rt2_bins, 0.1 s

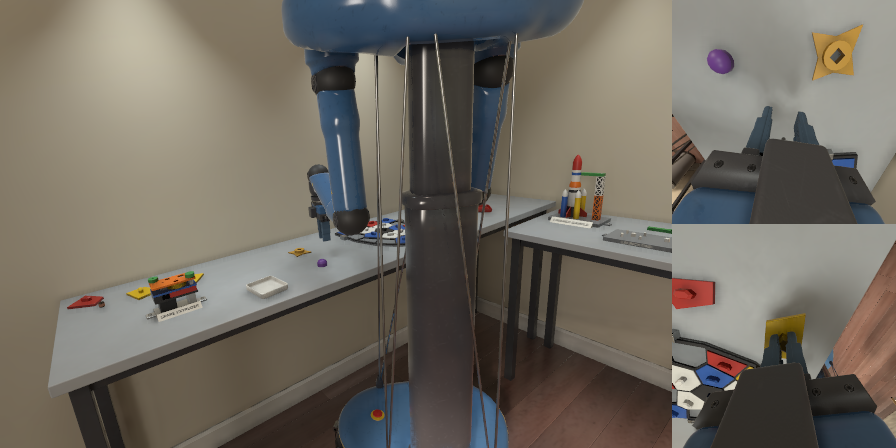R 484 -253 67, 0 0 -100, -58 -82 0, 12. L 313 268 68, 0 -1 -100, 97 25 0, 34. Base. Camera -919 304 445, 96 -6 -26, -9 -99 -8

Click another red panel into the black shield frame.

0 128 131 128 128 128 114 255 125 151 128 128 128 125 164 128 128 128
